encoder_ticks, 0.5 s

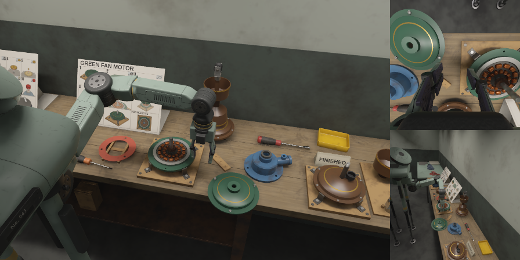R joints -2 106 87 98 74 91 -97, 568 -384 124, 1 0 -100, -1 100 0, 54. Torso joints 595. Base. Camera -224 -529 934, 74 16 -65, 22 -98 1
2024,3257,3037,3161,2888,3078,950,54,595,0,0,2048

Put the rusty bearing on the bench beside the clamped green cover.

1837,3272,2962,3234,2851,3127,1044,54,594,0,0,2048
